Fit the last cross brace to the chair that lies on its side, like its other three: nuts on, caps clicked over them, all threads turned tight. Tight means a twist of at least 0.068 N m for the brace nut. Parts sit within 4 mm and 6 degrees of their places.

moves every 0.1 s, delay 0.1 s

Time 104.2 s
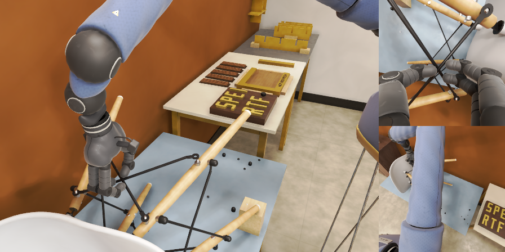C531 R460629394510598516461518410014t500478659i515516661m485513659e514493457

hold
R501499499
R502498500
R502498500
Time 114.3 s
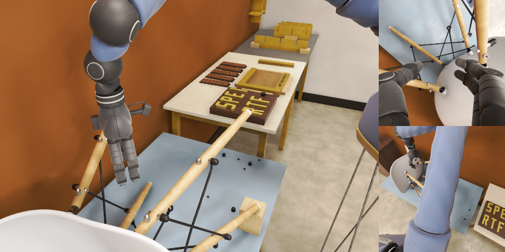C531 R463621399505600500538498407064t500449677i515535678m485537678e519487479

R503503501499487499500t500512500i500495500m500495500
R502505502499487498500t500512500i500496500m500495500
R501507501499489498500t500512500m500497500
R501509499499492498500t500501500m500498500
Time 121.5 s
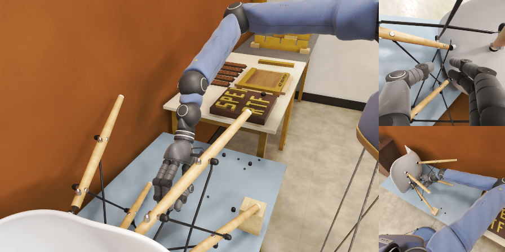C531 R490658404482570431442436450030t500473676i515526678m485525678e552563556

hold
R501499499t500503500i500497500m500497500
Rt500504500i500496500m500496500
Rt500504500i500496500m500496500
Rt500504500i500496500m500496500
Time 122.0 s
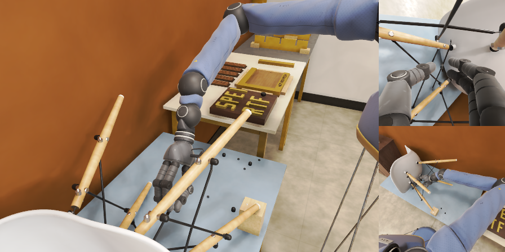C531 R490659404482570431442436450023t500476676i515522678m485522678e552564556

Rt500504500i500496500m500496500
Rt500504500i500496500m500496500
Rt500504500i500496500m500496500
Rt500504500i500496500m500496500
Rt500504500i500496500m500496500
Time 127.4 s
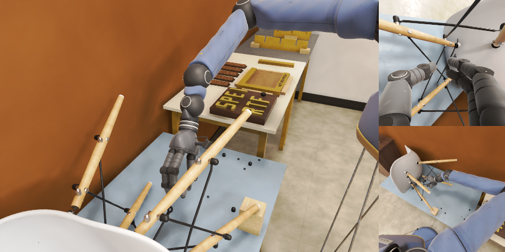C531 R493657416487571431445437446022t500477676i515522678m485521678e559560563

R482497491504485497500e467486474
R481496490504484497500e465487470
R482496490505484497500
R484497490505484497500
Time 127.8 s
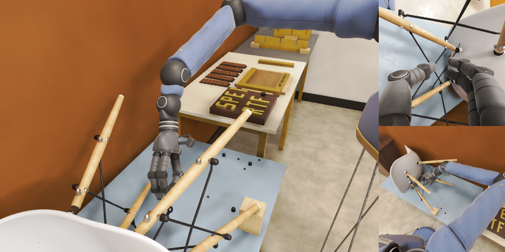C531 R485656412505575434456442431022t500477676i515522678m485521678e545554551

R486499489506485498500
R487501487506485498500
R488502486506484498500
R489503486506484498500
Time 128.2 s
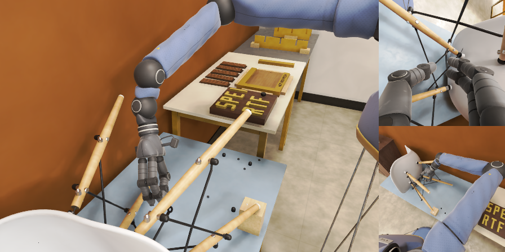C531 R480657408522579443471449419022t500477676i515522678m485521678e531549535

R490504486506484499500
R492506486506485499500e468484449
R493506485506485498500
R494507485506485498500
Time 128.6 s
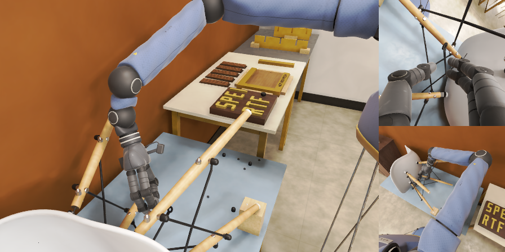C531 R476660403535582455489456411022t500477676i515522678m485521678e519543514

R495508484506484499500
R495509485507484499500
R495508485507485499500
R497508486506487499500
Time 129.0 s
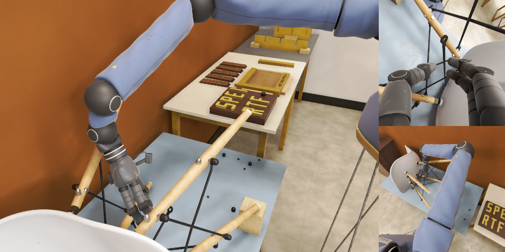C531 R473664397546584471509464407022t500477676i515522678m485521678e509538489

R499507489505489500500
R499503494503493500500
R500500498
hold
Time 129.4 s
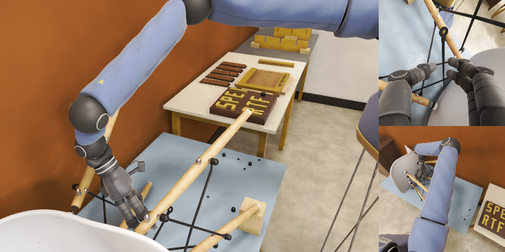C531 R473666395549585480518468407022t500477676i515522678m485521678e506536476

hold
hold
hold
R501499498
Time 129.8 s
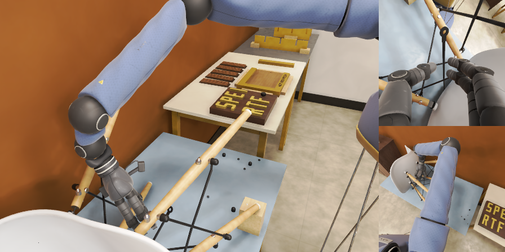C531 R473666394549585480518468407022t500477676i515522678m485521678e506536476

R501499498
hold
hold
R501504495501496500500
R501510491503492499500
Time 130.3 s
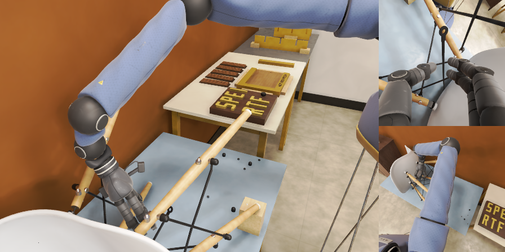C531 R473666394549585480519468407022t500477676i515522678m485521678e506536474

R500512488504489498500
R500512488505488497500
R501512489505487498500
R502513491505488498500
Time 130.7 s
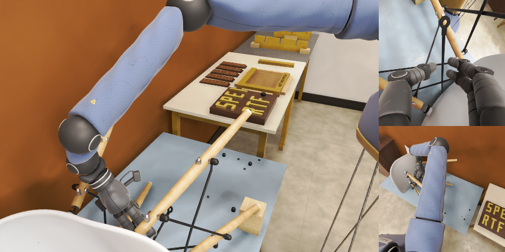C531 R472672390554584493532471410022t500477676i515522678m485521678e504538450

R504513493503491499500
R506513495
R507511498
R507509500
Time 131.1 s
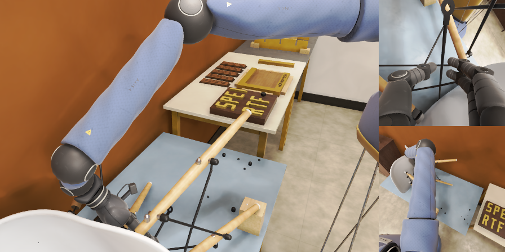C531 R474677388556583501541474413022t500477676i515522678m485521678e505541440

R505505499
R503501499501500500500
hold
hold
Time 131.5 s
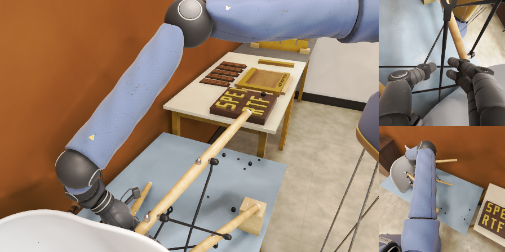C531 R475680388556583502541474412022t500477676i515522678m485521678e505542440

hold
hold
R502498501
hold
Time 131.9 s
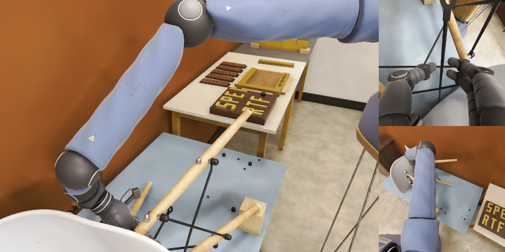C531 R475680388556583502541474412022t500477676i515522678m485521678e505542440

hold
R501499500
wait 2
Rt500504501i500495500m500495500
hold
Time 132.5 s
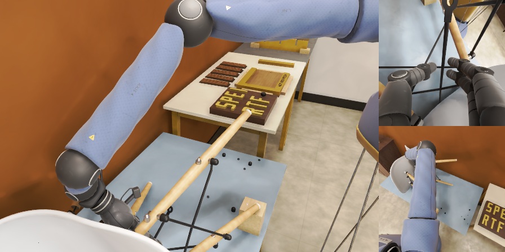C531 R475680388556583502541474412021t500478676i515521678m485521678e505542441

Rt500504500i500495500m500495500
Rt500506500i500495500m500495500
Ri500495500m500495500
Rt500505500i500495500m500495500
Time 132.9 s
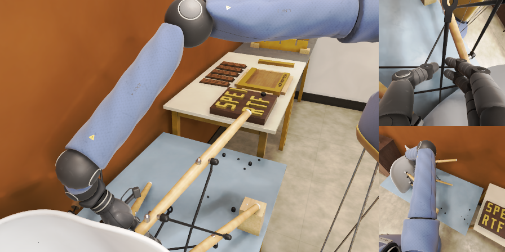C531 R475680388556583502541474412008t500484677i515514678m485514678e505542441

Rt500505500i500495500m500499500
Rt500505500i500495500
Rt500501500i500499500m500498500
Rt500503498i500497498m500495498
Rt500506497i500495497m500492497
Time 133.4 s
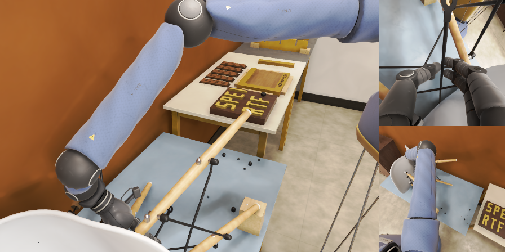C531 R475679388556583502541474412003t500487677i515511679m485513679e505542441

Rt500508496i500494497m500492497
hold
hold
R501498500500499500500t500510496i500493497m500491496
R501497502500498500500i500492497m500490496
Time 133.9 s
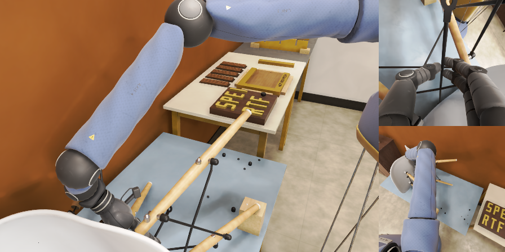C531 R475679388556583502541474413001t500488676i515510678m485513678e505542441

R501497504500497501500t500510495
R502497506500497501500
R502497506500497500500
R502497505500497500500e500506496
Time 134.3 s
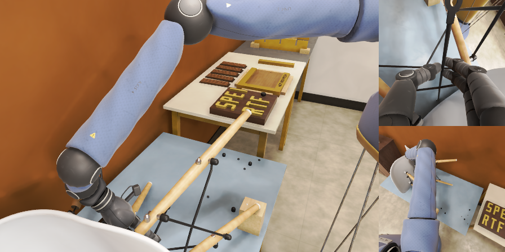C531 R475679391555583504545474415000t500489676i515509677m485512678e505540441

R502497504500496500500
R502498505500496501500
R502497505500496501500
R502498505499497501500
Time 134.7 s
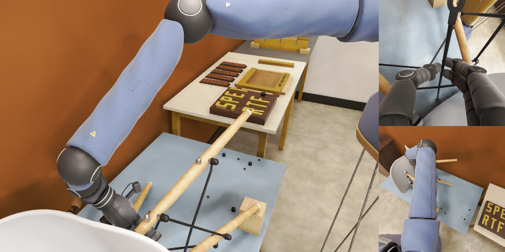C531 R475678393554584507550474417000t500489675i515509677m485512678e505540442

R502498505499497501500
R502499505499497501500
R502499505499497501500
R502500505499497502500
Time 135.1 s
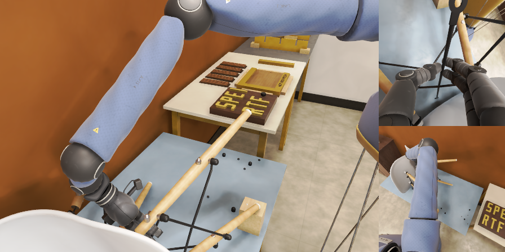C531 R476678395553585507554473420000t500489675i515509677m485512678e505538445

R502500505498498502500
R503501505498498502500
R504501505498498502500
R504501505498498502500e499506513
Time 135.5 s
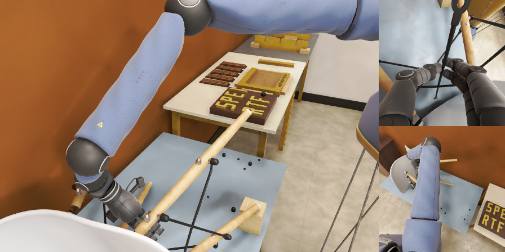C531 R476679398550586507558473423000t500489675i515509677m485512678e504537450

R504501505498499502500
R504502504498499502500
R503502504498499502500e500509513
R503502504498500501500
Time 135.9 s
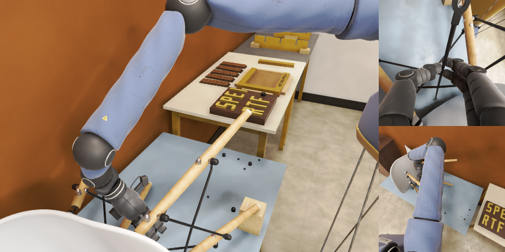C531 R477681400547588505560472425000t500490675i515509677m485512678e504538458

hold
hold
hold
hold
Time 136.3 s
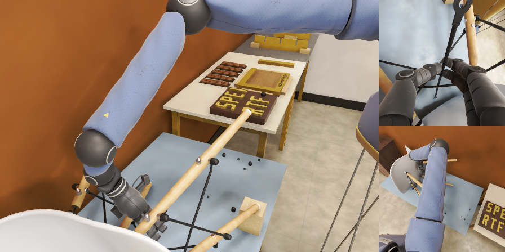C531 R477681400547588503560471425000t500490675i515509677m485512678e505539460

hold
Rt500508497m500489496
hold
R501499499
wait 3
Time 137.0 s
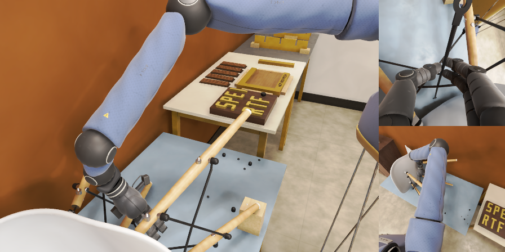C531 R477681400547588503560471425000t500489675i515509677m485512678e505539460

R503500500499500501500
R505501502497500503500t500507497i500495497m500491496
R506500503496501504500
R506500504496502503500t500506498i500495498m500492497
